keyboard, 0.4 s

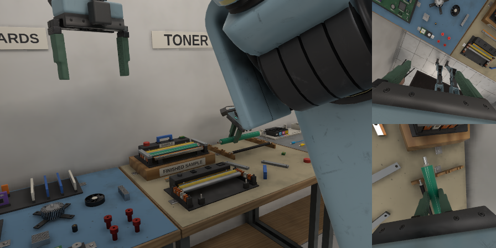R 189 302 1091, -22 91 36, -46 -42 78, 23. L -166 -2 500, 0 100 0, 69 0 73, 110. Base. Camera 384, -1 21 98, 100 5 0

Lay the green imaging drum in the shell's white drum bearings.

R> a40 r8 s95 i4 j3 x6
